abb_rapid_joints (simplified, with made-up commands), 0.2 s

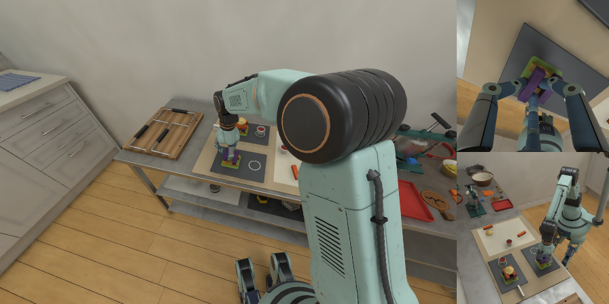R joints -15 23 87 -3 60 129, 501 138 71, -1 0 -100, -38 -92 0, 23, tips 0 -20 147, 16 10 146, -16 11 146. Torso joints 153. Base. Camera 60 199 581, 66 -9 -75, -14 -99 0
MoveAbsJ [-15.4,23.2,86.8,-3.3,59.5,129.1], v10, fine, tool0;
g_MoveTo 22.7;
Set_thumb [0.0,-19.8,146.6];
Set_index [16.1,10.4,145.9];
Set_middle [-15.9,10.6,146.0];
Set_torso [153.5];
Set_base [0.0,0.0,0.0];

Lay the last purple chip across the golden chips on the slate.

MoveAbsJ [-15.3,24.3,87.8,-3.3,57.3,129.2], v100, fine, tool0;
g_MoveTo 7.7;
Set_thumb [0.0,-15.6,144.8];
Set_index [14.3,8.1,144.9];
Set_middle [-14.9,8.2,145.4];
